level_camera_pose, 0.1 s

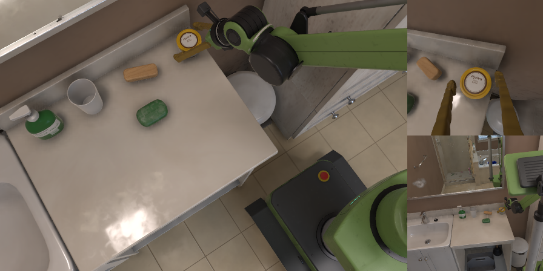R -45 984 531, -54 79 29, 47 0 88, 96. Camera 1025, 0 97 25, 100 0 0
R489746383446579529547500588096

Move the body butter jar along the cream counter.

R489746383446579529547500588056
